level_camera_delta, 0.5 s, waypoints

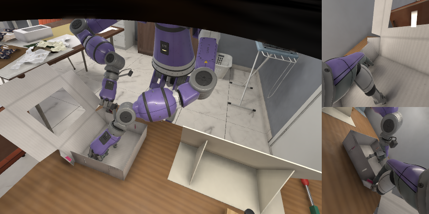R -203 525 562, -28 96 -7, 11 -4 -99, 0, tips 15 37 124, 17 50 125, 6 44 65, -10 41 57. L -180 595 365, -7 99 8, 71 -1 71, 69, tips 14 9 122, 15 -106 124, 6 -43 74, -10 -40 66. Base. Camera 607, 6 66 75, 100 -10 0

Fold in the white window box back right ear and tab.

R534509490502487521500t501509497i501491497m500501498r500500499 L502513502499499502499t506499500i500499500m500500499r500500500 B500500500
